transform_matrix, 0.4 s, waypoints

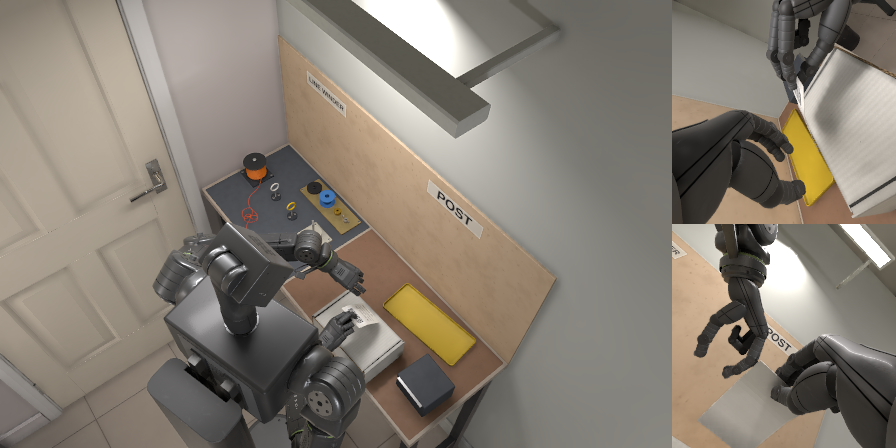R 361 -51 180, 92 -23 -31, 30 -8 95, 0, tips 14 38 103, 20 45 105, 7 45 105, -9 36 47, -18 35 43. L 446 2 178, 41 -13 -90, 14 99 -8, 30, tips 13 -18 104, 20 -60 105, 5 -60 105, -8 -34 56, -18 -33 50. Base. Camera -267 -473 1644, 47 35 -81, 59 -81 -1
right matrix: 0.245 0.299 0.922 0.361 0.969 -0.077 -0.233 -0.051 0.002 0.951 -0.309 0.180; gripper: 0.000; thumb: 0.014 0.038 0.103; index: 0.020 0.045 0.105; middle: 0.007 0.045 0.105; ring: -0.009 0.036 0.047; little: -0.018 0.035 0.043
left matrix: -0.901 0.141 0.410 0.446 0.095 0.987 -0.129 0.002 -0.422 -0.077 -0.903 0.178; gripper: 0.030; thumb: 0.013 -0.018 0.104; index: 0.020 -0.060 0.105; middle: 0.005 -0.060 0.105; ring: -0.008 -0.034 0.056; little: -0.018 -0.033 0.050
base: 0.000 0.000 0.000

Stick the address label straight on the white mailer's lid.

right matrix: 0.228 0.310 0.923 0.360 0.972 -0.023 -0.233 -0.050 -0.051 0.951 -0.306 0.149; thumb: 0.015 0.055 0.095; index: 0.017 0.034 0.100; middle: 0.004 0.033 0.098; ring: -0.009 0.035 0.047
left thumb: 0.013 -0.018 0.105; ring: -0.009 -0.034 0.055; little: -0.018 -0.032 0.050
